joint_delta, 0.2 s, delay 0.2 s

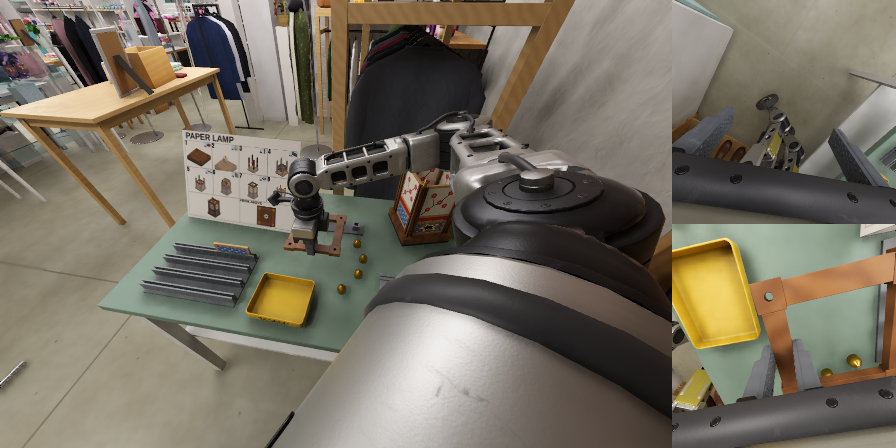R joints 64 68 -83 112 74 -78 14, 379 -307 120, 0 0 -100, 52 -86 0, 21. L joints 110 105 -86 132 103 -111 81, 240 400 331, 0 0 -100, 79 -62 0, 110. Torso joints 458. Base. Head -50 45. Camera 93 -62 573, 46 -54 -71, -77 -64 0

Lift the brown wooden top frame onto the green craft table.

R592499387484522541497479 L500500499500499501499500 E501500
